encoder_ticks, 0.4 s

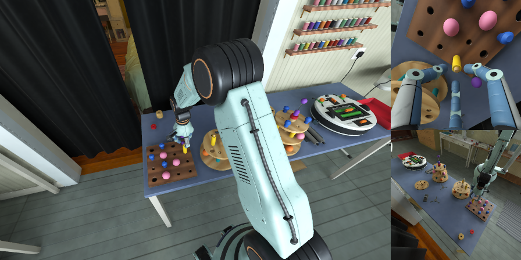R joints 4 33 100 1 40 6, 494 -34 108, 0 0 -100, 98 -17 0, 36, tips 0 -26 146, 22 13 146, -22 12 147. Torso joints 277. Base. Camera 41 170 745, 58 -34 -74, -51 -86 0
2091,2421,3186,2056,2500,2114,36,0,-26,146,22,13,146,-22,12,147,277,0,0,2048

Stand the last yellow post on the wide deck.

2091,2430,3184,2059,2489,2110,36,0,-26,146,22,13,146,-22,12,147,277,0,0,2048
